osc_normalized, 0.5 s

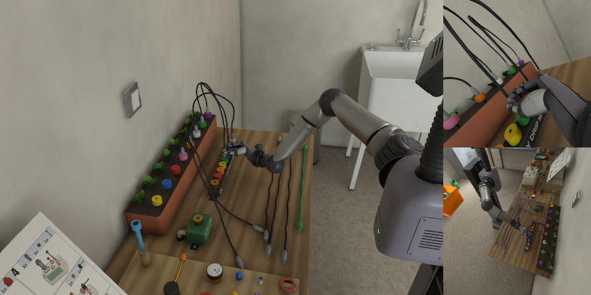R 597 -401 82, 97 24 -9, 24 -97 4, 6, tips 13 29 104, 20 47 106, 6 49 105, -8 36 47. Base. Camera 325 628 808, 23 -80 -56, -97 -24 -5

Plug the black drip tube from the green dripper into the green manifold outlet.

[-0.001, 0.006, -0.057, 0.005, 0.008, -0.001, 1.00, 0.000, 0.000, 0.000, 0.000, 0.000, 0.000, 0.000, 0.000, 0.000, 0.000, 0.000, 0.000, 0.000, 0.000, 0.000]
